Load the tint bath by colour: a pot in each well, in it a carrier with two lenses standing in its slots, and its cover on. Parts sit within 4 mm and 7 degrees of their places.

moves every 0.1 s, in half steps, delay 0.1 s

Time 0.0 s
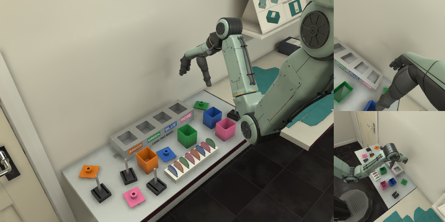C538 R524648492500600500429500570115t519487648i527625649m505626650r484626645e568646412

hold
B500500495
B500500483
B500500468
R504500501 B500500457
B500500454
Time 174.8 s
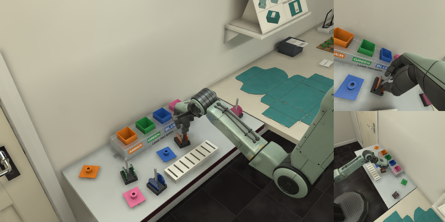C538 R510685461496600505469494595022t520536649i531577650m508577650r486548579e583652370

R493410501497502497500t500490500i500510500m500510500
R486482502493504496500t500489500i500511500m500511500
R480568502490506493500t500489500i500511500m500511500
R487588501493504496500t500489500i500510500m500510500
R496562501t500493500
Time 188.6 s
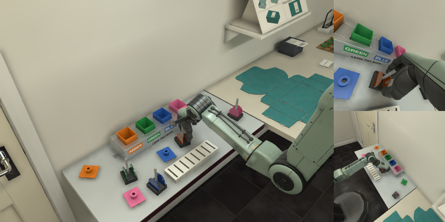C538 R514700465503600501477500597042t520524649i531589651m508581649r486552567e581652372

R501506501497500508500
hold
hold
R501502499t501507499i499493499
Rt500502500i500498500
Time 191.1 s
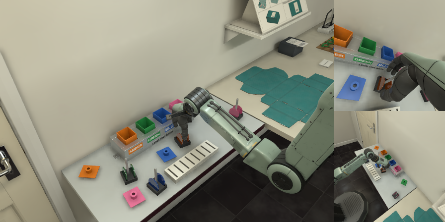C538 R508691461500600500474500597063t519515649i531597650m508596650r487548580e579652373

hold
hold
R500512500
R500524500
R499532499
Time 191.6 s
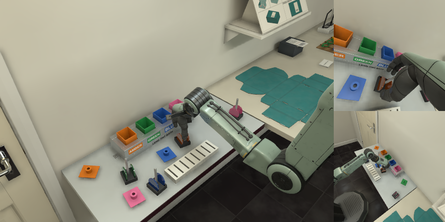C538 R508693460500600500474500597063t519515649i531597650m508596650r487548580e580652372

R499536499
R500534500
R500528500
R500516500
hold
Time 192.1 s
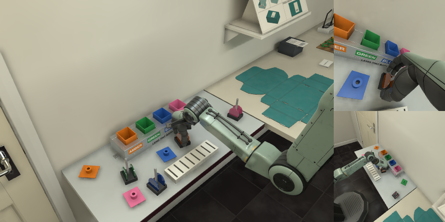C538 R508701460500600500474500597063t519515649i531597650m508596650r487548580e580652372

hold
Rt500502500i500498500m500498500
Rt500505500i500495500m500495500
Rt500509500i500492500m500491500
Rt500510500i500490500m500490500
Rt500504500i500495500m500495500
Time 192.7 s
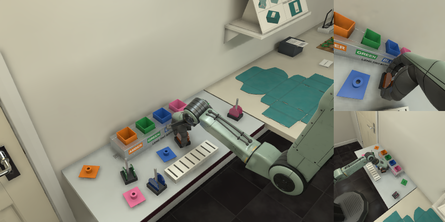C538 R508701460500600500474500597049t519522649i531590650m508589650r487548580e581652372

Rt500500499i499500500m501500500
Rt501504499i499498499m500500499r500500499
Rt501508499i499496500m500497499r500500496
Rt501510499i500495500m500496499
Ri500494499r500500496
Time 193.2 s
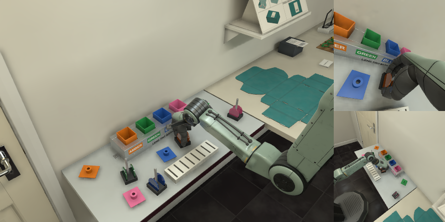C538 R508701460500600500474500597044t519524649i531590650m508585649r487549577e581652372

Rt501509498i499491498m500496499r500500497
Rt501509499r500500497
Ri499491499r500501497
R500496500r500501497
R500478500
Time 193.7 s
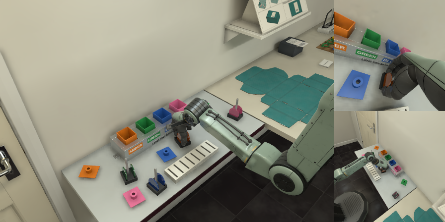C538 R508701460500600500474500597040t519525649i531589650m508580648r487549572e581652372

R499460501r500501497
R496452501506498492500
R490460501510498482500
R490494501507498487500r500501498
R496530501503498494500
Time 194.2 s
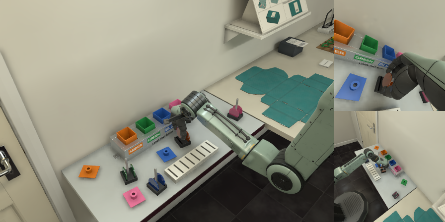C538 R507691461508600505473497596040t519526649i531589650m508580648r486550568e577651373

R501528501
R503510500
hold
hold
hold
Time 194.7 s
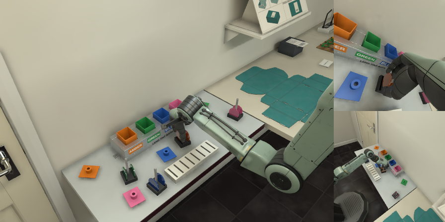C538 R507696461509599506472497596040t519526649i531589650m508580648r486551567e578651373

hold
hold
R500500497500502503500
R500502497500506503500
R500506497
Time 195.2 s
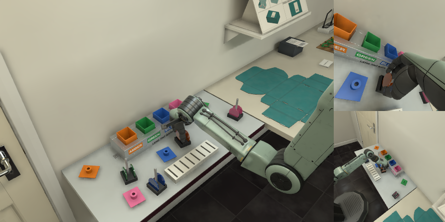C538 R507696461508600506474497597040t519526649i531589650m508580648r486551567e578651373

R499506499
R500506500
hold
R501504499t503509498
R501508499500500503500
